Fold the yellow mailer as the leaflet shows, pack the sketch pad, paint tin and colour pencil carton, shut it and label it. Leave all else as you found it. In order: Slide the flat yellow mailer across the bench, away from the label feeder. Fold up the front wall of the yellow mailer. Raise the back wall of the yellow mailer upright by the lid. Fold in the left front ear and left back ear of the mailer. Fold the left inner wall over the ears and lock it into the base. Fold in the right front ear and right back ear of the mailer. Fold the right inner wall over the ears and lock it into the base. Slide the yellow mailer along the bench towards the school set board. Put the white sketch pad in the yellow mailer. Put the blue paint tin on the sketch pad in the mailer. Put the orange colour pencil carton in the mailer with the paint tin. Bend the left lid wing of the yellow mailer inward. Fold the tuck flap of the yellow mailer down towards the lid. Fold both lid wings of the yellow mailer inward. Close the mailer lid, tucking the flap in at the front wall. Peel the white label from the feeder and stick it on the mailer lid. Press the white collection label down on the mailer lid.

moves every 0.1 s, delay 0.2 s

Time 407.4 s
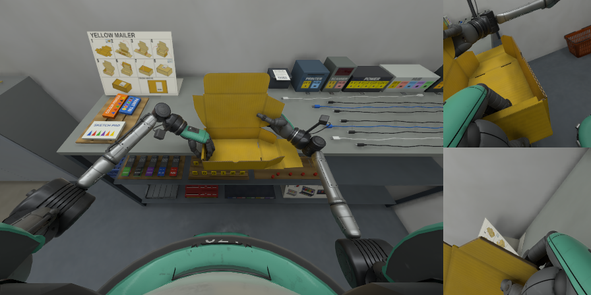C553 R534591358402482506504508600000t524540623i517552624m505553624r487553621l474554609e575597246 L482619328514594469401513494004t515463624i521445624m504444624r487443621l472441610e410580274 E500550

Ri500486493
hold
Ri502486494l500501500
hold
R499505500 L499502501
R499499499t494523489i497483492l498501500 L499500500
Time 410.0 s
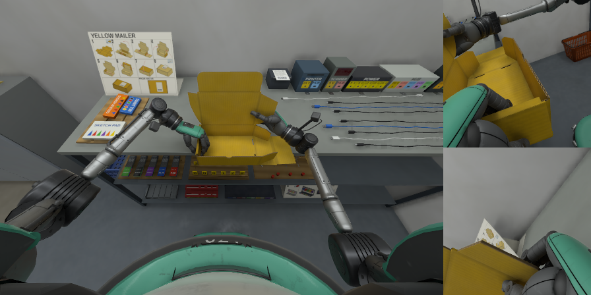C553 R529591362402483507506508599000t521540623i520552625m505554625r487555622l472557609e573597250 L477619334515592464401515495005t515465624i521445624m505444624r487444620l473442609e412578278 E500550

Rt499524488i496482490 Li500505498
Ri492480488 L497514501
Lt502483494l500502499
Rt500513495i498490495m500497498r501497499l501500500
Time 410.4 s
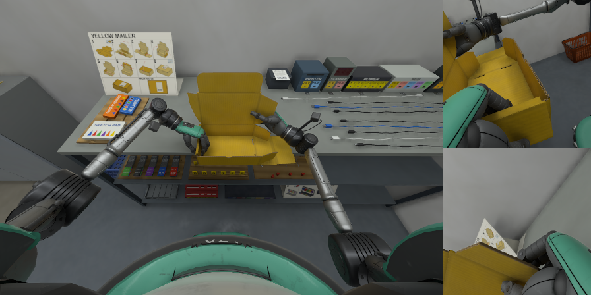C553 R529591362402483507506508599000t522539623i524551625m505554625r487555622l473558609e572597250 L477619334516592464401515495005t515465624i521445624m504445624r487444621l473443610e412578279 E500550

Rt501500500i503499500m500499500r501500500l501500500
Rt501499500i503500500m500501500r500501500l500501500 Lt501483494i499504498l500501500
Rt500499500i502501500m500502500r500502500l500502500
Rt500499500i501502500m500502500r500502500l499502500
Rt499498500i502503500m500503500r500503499l499503500 Lm500501499
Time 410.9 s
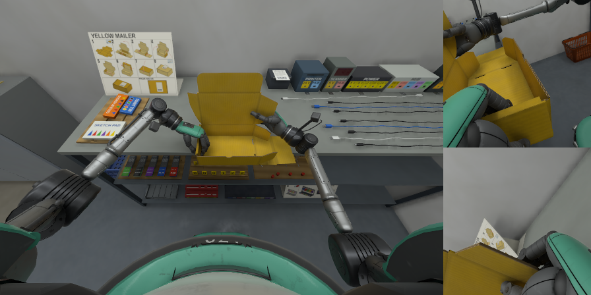C553 R529591362402483507506508599001t522537623i525552625m505555625r488556622l474558609e573597250 L477619334516592464401515495005t516465624i521445624m504445624r487444621l473443609e412578279 E500550

Rt496490500i500512500m500508500r500506499l499507500
Rt495487501i499514500m500512500r500514500l499512500
Rt495491501i497512500r500512499l499512500
Rr500505500l500505500
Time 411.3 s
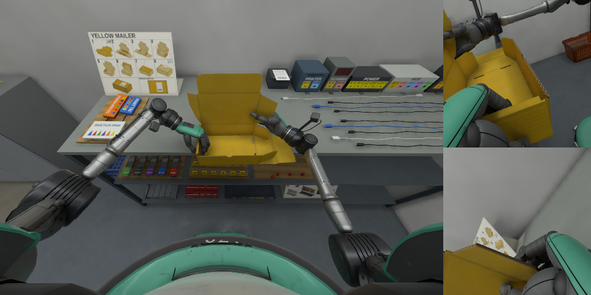C553 R529592361402483507506509599010t521534623i526557625m504559625r488561622l473563609e573597250 L477619334516592464401516495005t515464624i520444624m504444624r487444621l473443610e412578278 E500550

Rt498499500i497502500
Rl500498500
Rt499500500
hold
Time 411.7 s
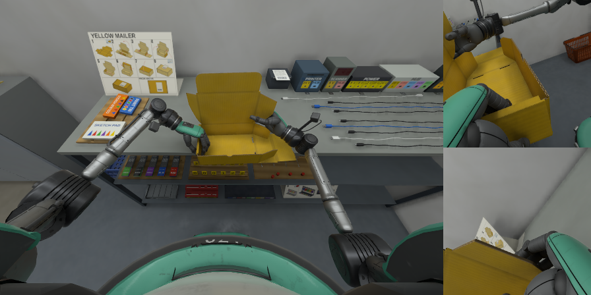C553 R529592361402483507506509599029t516525624i522569625m504569625r488571622l473573609e573597250 L477619334517592464401516495005t515464624i520444624m504443624r487443621l473442610e412578278 E500550

Ri499500500
hold
R504498502500500498500
R512492501502499494500
R518488500503497491500
R521486500504497490500
R520486500504497490500
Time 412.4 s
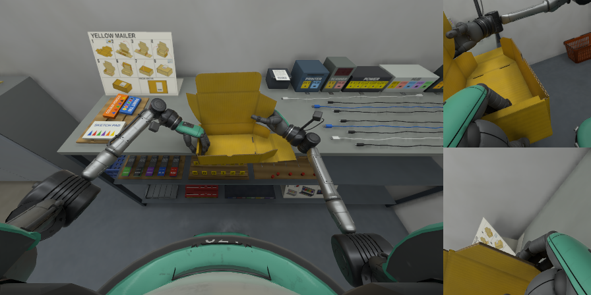C553 R531590361401486507506508600029t515525624i521569625m504569625r488570622l473572609e575596250 L477619334517592464401516494005t515464624i520444624m504443624r487443621l473442610e412578278 E500550

R520487500504497490500
R517490505502497492500
R513496515
R507500522
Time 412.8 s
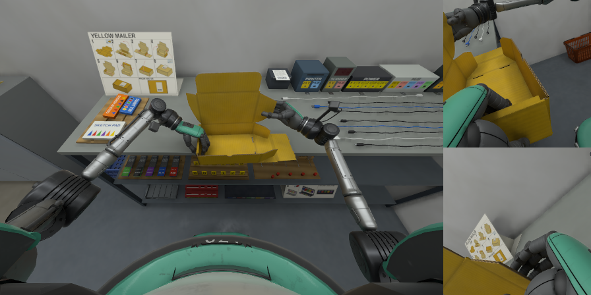C553 R539585359400500502502501600029t515525624i521569625m504569625r488570622l473572609e583592251 L477619335517592464401516494005t515464624i520444624m504443624r487443621l473442610e412578278 E500550

R502502522500500500500
R499502519
R498502517
R499502513
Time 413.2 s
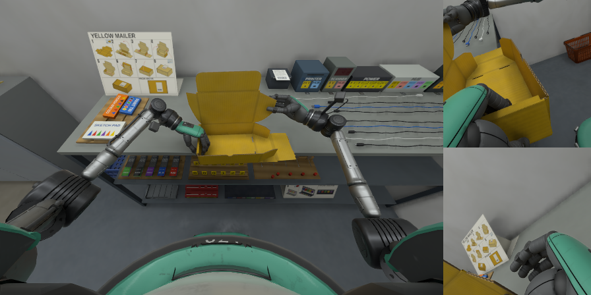C553 R543583365400503500500501600030t515524624i521569625m504569625r488570622l473572609e584590257 L477620334517592464401516494005t515463624i520444624m504443624r487443621l473442610e412578278 E500550

R499502508
hold
hold
hold
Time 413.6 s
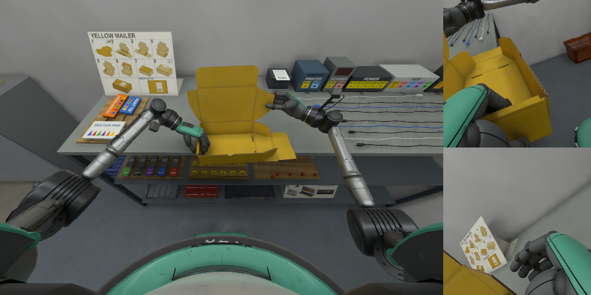C553 R543583369400503500501500600030t515524624i521569625m504569625r488570622l473572609e583588261 L477620334517592464401516494005t516463624i520443625m504443624r487443621l472442610e412578278 E500550

hold
hold
R499502504
R499503506
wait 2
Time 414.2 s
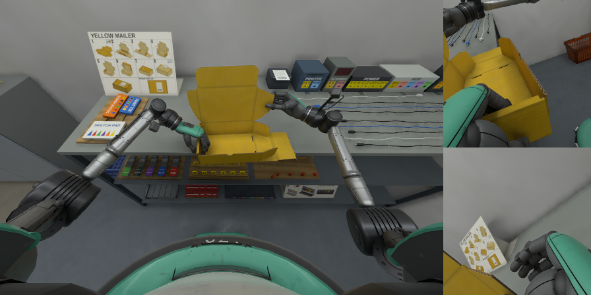C553 R543584370400503501501501600030t515524624i521569625m504569625r488570622l473572609e583588262 L477620335517592464401516494005t516463624i520443625m504443624r487443621l472442610e412578278 E500550

hold
R496502493500500493500
R493502483500500486500e522498479
R491502476500500483500
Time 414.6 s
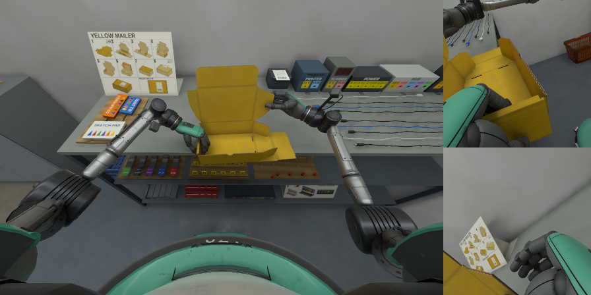C553 R543584370400504501501501600030t515524624i521569625m504569625r488570622l473572609e583588262 L477620335517592464401516494005t516463624i520443625m504443624r487443621l472442610e412578278 E500550

R490502478500500484500
R484504487500500489500
R477506496
R473508501
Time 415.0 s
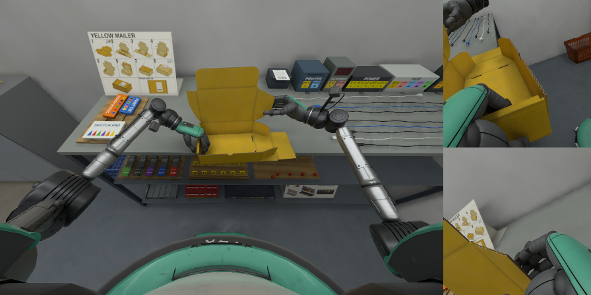C553 R540585361403526501501500600030t515524624i521570625m504569625r488570622l473572609e591587254 L477619335517592464401516494005t516463624i520443625m504443624r487443621l472442610e412578278 E500550

R474507502
R483505502i500499501m499500500 L497512499491499501500
R492503502
hold
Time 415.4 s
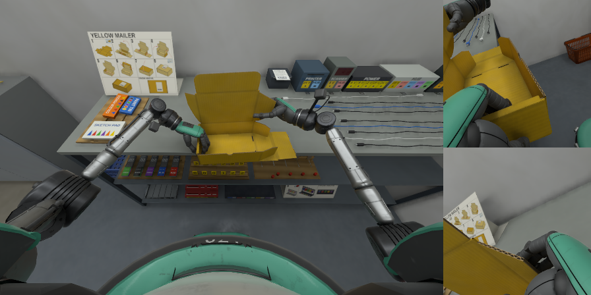C553 R530588360404528501501500600030t515524624i521569625m504570625r488571622l473572609e590588253 L477620334517592464402516494005t516463624i520443625m504443624r487443621l472442610e412578278 E500550

Rm500499500r500498499
Ri500500499
R499502503499496500500t500505500i500493499m501500500r500499500l500494500
R499502505499490500500t500510500i500494500l500490500
R499502506499485500500t500505500i501500500r499500500l500495500
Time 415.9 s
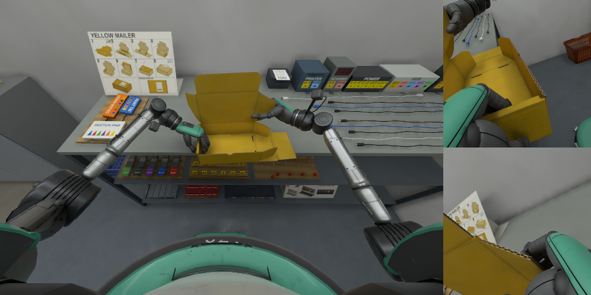C553 R529588360404528501501500600029t515525624i521568625m504570625r488571621l473572609e590588253 L477619334517592464401516494005t516463624i520443625m504443624r487443621l472442610e412578278 E500550

R499501506500483500500t500505498i500497498m500497499r500499500
R498501505500483500500t501514494i499490496m500494498r500497499
R498501505500483500500t502523490i499483495m500492498r501496499l500499500
R498501505499483500500t502518493i499485495m500494498r500496499
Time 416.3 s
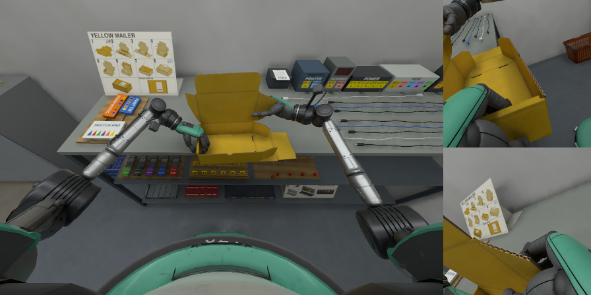C553 R529588360406527481481500598019t516533623i521566625m504568625r487570622l473565609e588586261 L477619334517592464401516494005t516463624i520443625m504443624r487443621l472442610e412578278 E500550

R499501505499483500500t501509497i500485495m500494499
R499502505500483499500i500484494m500494499r500498500l500499500
R498502505500482499500t501510496i500484494m500494499r500498500l500499500
R498501504500486500500t501513494i499484494m500494498l500499500
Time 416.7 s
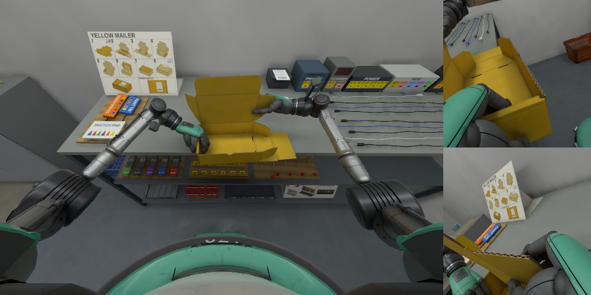C553 R530588361412527460459501591002t516544620i521560624m504562623r487565621l473564609e584581273 L477619334517592464401516494005t516463624i520443625m504443624r487443621l472442610e412578278 E500550

R498501502499492500500t501515494i499485495r500498500l500499500
Rt501515494i499486495l500499500
Rt500514494m500495499
Rt500512495i499488495r500499500l500499500
